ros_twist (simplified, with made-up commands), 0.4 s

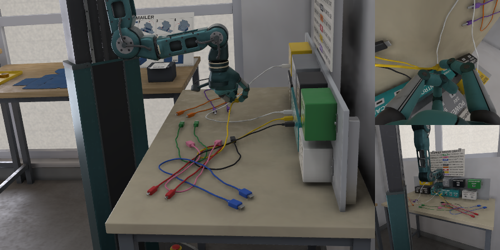R 206 317 107, -27 59 -76, -32 69 65, 21, tips 0 30 107, 12 7 149, -12 7 149. Base. Camera 1424 -544 554, -83 46 -33, 51 86 -7

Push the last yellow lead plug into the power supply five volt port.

twist: {linear: {x: 0.027, y: 0.075, z: 0.062}, angular: {x: 0.00, y: 0.02, z: -1.13}}
gripper: {position: 0.007}
thumb: {thumb_x: 0.000, thumb_y: 0.000, thumb_z: 0.000}
index: {index_x: 0.000, index_y: 0.000, index_z: 0.000}
middle: {middle_x: 0.000, middle_y: 0.000, middle_z: 0.000}
cmd_vel: {linear: {x: 0.000, y: 0.000}, angular: {z: 0.000}}
